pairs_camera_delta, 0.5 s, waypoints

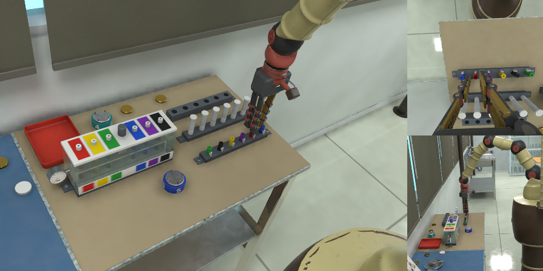R 152 -38 1108, -16 71 69, -81 31 -51, 24. Camera 782, 16 -71 -69

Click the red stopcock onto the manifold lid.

position x=-3 y=+13 z=+12
